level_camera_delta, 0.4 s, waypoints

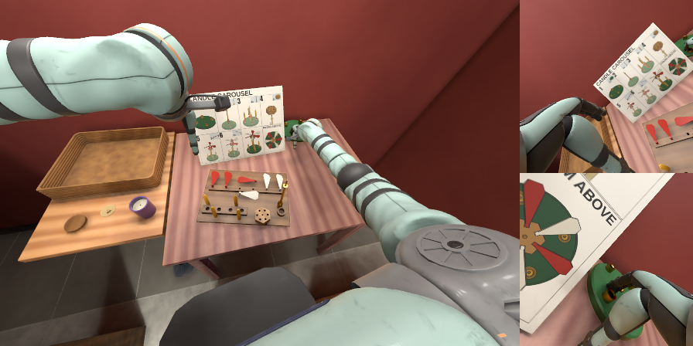R 192 585 659, -1 99 17, -6 -17 98, 81, tips 13 -10 103, 18 89 104, 4 90 105. L -143 270 306, 0 100 0, 35 0 -94, 81, tips 13 10 103, 18 -89 104, 3 -90 105. Camera 605, 3 80 60, 100 -4 0

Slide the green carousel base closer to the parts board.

R518498480500500500500t500500500i500500500m500500500 L500500500
